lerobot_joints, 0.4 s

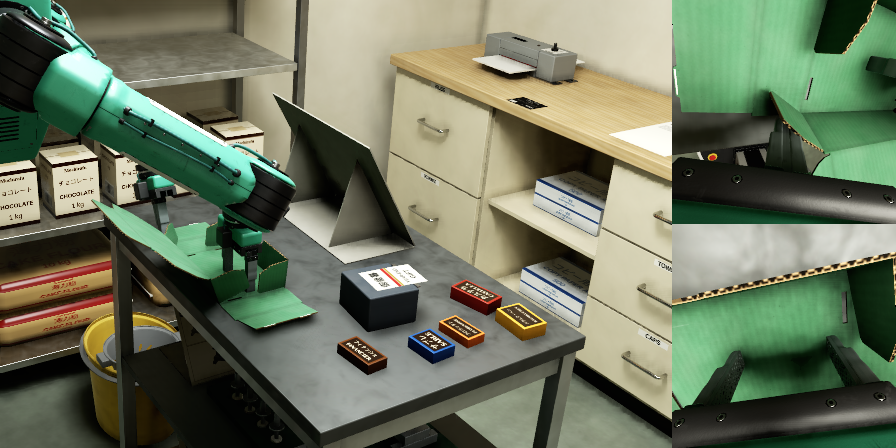R joints 56 19 -93 82 -121 72 70, 530 -41 855, 0 0 -100, -2 -100 0, 90. L joints 64 47 -109 105 -106 37 58, 454 157 887, 0 -42 -91, -1 -91 42, 0. Torso joints 842. Base. Camera -280 -1531 1763, 52 74 -42, 83 -55 6
{"right_j1.pos": 55.9, "right_j2.pos": 19.0, "right_j3.pos": -93.5, "right_j4.pos": 81.8, "right_j5.pos": -121.1, "right_j6.pos": 72.2, "right_j7.pos": 70.1, "right_grip.pos": 82, "left_j1.pos": 64.0, "left_j2.pos": 47.3, "left_j3.pos": -109.0, "left_j4.pos": 104.5, "left_j5.pos": -105.7, "left_j6.pos": 37.1, "left_j7.pos": 58.2, "left_grip.pos": 0, "t1.pos": 841.8, "forward.pos": 0.0, "left.pos": 0.0, "turn_left.pos": 0.0}

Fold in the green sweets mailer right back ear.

{"right_j1.pos": 54.9, "right_j2.pos": 18.5, "right_j3.pos": -93.9, "right_j4.pos": 79.9, "right_j5.pos": -121.7, "right_j6.pos": 70.5, "right_j7.pos": 69.4, "right_grip.pos": 82, "left_j1.pos": 65.4, "left_j2.pos": 39.8, "left_j3.pos": -107.8, "left_j4.pos": 101.2, "left_j5.pos": -105.7, "left_j6.pos": 39.4, "left_j7.pos": 63.0, "left_grip.pos": 0, "t1.pos": 840.4, "forward.pos": 0.1, "left.pos": 0.0, "turn_left.pos": 0.0}
